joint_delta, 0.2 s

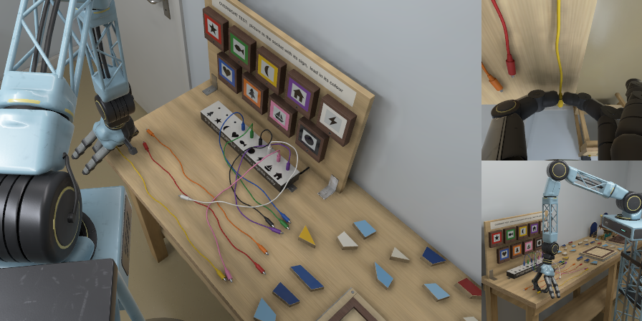R joints 8 65 4 116 -37 -18 -93, 634 25 34, 26 23 -94, -55 83 5, 4, tips 0 -17 158, 30 117 163, 0 11 160, -30 118 163. Torso joints 821. Base. Camera -302 -284 1156, 60 -6 -80, -10 -99 0

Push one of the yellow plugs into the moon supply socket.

R501499501501499500500496t500503498i500492505m500495497r500492506 B500500500
